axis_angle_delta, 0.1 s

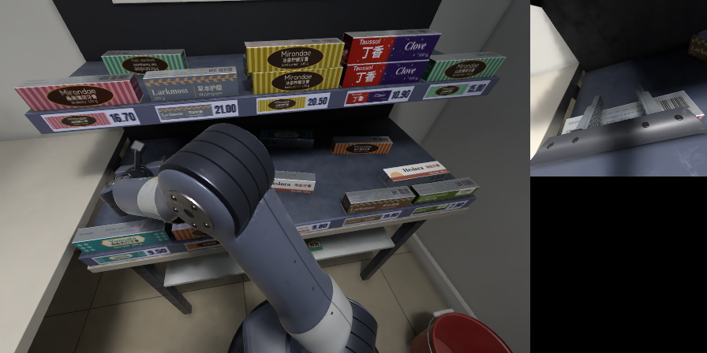R 562 395 53, 93 6 -37, 6 -100 0, 60. Base. Head -10 46. Camera 20 141 493, 69 -12 -72, -17 -99 0

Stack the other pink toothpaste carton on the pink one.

position: -2.5 0.0 0.0; rotation: -0.32 0.89 -0.32 0.3
